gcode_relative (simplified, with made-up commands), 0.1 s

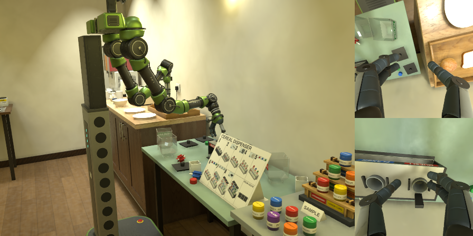R 615 -192 912, 1 2 -100, -17 98 2, 54, tips 0 -36 145, 12 36 146, -12 35 146. L 505 368 1131, 0 0 -100, 32 95 0, 59, tips 0 38 145, 12 -38 146, -12 -38 147. Base. Camera -431 -1948 1494, 39 89 -22, 91 -41 -4

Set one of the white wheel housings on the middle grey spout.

T1 G91 G1 X-20.7 Y-9.6 Z-1.3 A0.1 B0.1 C-2.1 S65.7
T1 M100 (thumb) 0.0 -2.0 0.0
T1 M100 (index) 0.0 2.0 0.0
T1 M100 (middle) 0.0 2.0 0.0
T2 G91 G1 X-0.4 Y-0.2 Z0.2 A0.0 B0.0 C0.0 S59.5
